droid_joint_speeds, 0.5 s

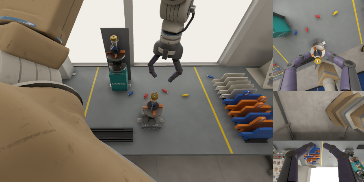R joints 127 58 -98 124 -84 23 24, 352 -299 312, 18 18 -97, -71 70 0, 24, tips 0 -21 146, 0 20 147. L joints 129 31 -125 106 -68 28 -85, 387 262 258, -1 -1 -100, 40 -92 1, 44, tips 0 31 146, 0 -30 146. Torso joints 564. Base. Head 48 50. Camera 69 56 609, 43 48 -77, 74 -67 0

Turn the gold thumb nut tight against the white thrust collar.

[0.00, 0.00, 0.00, 0.01, 0.00, 0.00, 0.01, 0.81, 0.000, 0.000, 0.000, 0.000, 0.000, 0.000, -0.04, -0.10, -0.08, -0.35, -0.03, 0.11, -0.26, 0.65, 0.000, 0.000, 0.000, 0.000, 0.000, 0.000, 0.000, 0.000, 0.000, 0.000, 0.00, 0.00]
